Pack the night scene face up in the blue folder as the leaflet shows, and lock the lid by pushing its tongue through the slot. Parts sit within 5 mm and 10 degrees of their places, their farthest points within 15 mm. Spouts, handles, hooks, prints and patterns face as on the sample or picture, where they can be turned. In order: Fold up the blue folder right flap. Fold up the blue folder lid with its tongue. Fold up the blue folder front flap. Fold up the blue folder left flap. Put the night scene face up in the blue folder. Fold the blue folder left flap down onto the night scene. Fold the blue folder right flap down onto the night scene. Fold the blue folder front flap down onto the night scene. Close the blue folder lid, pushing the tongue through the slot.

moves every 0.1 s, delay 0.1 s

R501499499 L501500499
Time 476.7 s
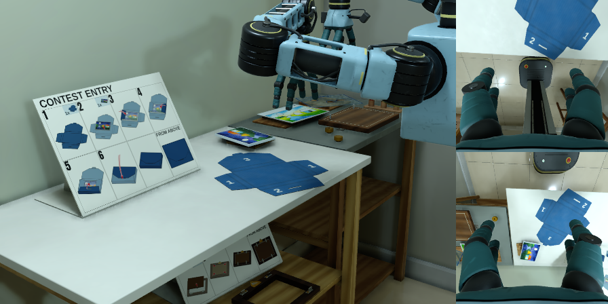C518 R577574689500600500441500419111t519434631i519566631m481566631r481434631e652533698 L542590626500600500558500581112t519566631i519434631m481434631r481566631e518548554

hold
L500499499
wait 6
R500501498500499500500t500501500i500499500m500499500r500501500 L501502499500499500500
R501508496500492500500t500512500i500488500m500488500r500512500 L503510502500493500500
R501515493500485500500 L505520506500486500500
R502521492500480500500t500511500i500489500m500489500r500511500 L506528509500481500500
R502522491500478500500t500510499i500490499m500490499r500510499 L507531510500479500500
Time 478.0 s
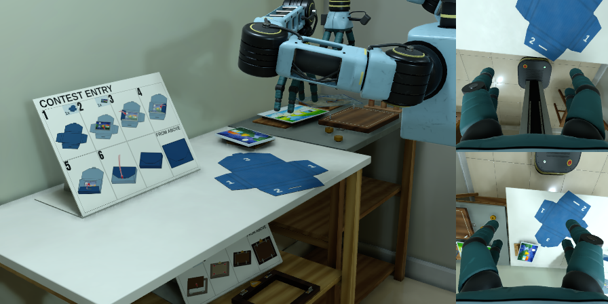C518 R577576688500600500448500415098t519443632i519558632m481558632r481442632e652534698 L542593627500600500553500585112t519566631i519434631m481434631r481566631e518549555

R502522491500477500500t500511498i500490500m500490500r500510500 L507531510501479500500
R502521491500477500500t500511493i500489495m500489495r500511495 L507531509501479500500
R502520491500477500500t500515486i500489489m500489489r500511489 L507531509501479500500
R502520491500477500500t500516483i500485484m500485484r500515484 L506531509500479500500
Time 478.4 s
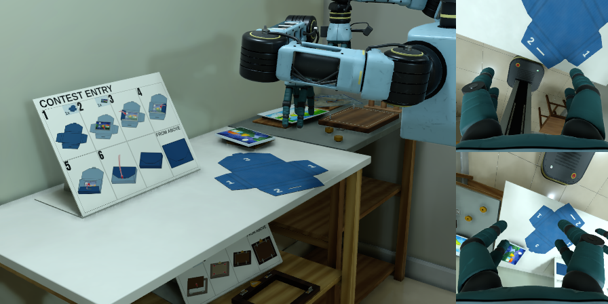C518 R578584686500600500472500404073t519456629i519546631m481546631r481454631e653537700 L544604631500600500530500595112t519566631i519434631m481434631r481566631e518553559

R502519492500477501500t500509491i500488490m500488490r500512490 L506530509500478500500
R502519492500477500500t500502499i500491497m500491497r500509497 L506530510500478501500
R502519493500477500500t500502497i500496495m500496495r500504495 L507530510501478501500
R502519492500477500500i500497494m500497494r500503494e499504501 L507531510501479501500
